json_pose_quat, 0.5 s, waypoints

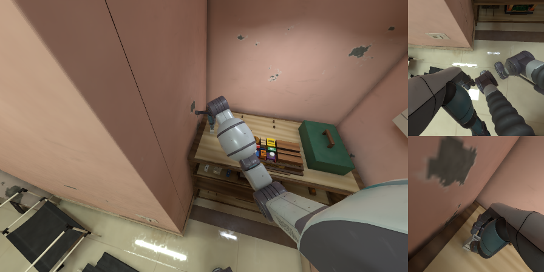R 765 -311 844, 0 0 -100, 91 -41 0, 16, tips 21 41 153, 34 77 155, 9 78 154. L 74 144 673, -78 -5 -63, -63 -3 78, 119, tips 21 14 152, 30 -130 154, 6 -130 154. Base. Camera 169 -28 1477, 62 -24 -75, -36 -93 0
{"right": {"position": [0.765, -0.311, 0.844], "rotation": [0.001, 0.839, 0.543, -0.001], "gripper": 0.016, "thumb": [0.021, 0.041, 0.153], "index": [0.034, 0.077, 0.155], "middle": [0.009, 0.078, 0.154]}, "left": {"position": [0.074, 0.144, 0.673], "rotation": [0.315, 0.654, -0.622, -0.294], "gripper": 0.119, "thumb": [0.021, 0.014, 0.152], "index": [0.030, -0.130, 0.154], "middle": [0.006, -0.130, 0.154]}, "base": [0.000, 0.000, 0.000]}

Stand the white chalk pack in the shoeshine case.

{"right": {"position": [0.761, -0.314, 0.866], "gripper": 0.001, "thumb": [0.022, 0.053, 0.150], "index": [0.033, 0.070, 0.153], "middle": [0.008, 0.071, 0.152]}}
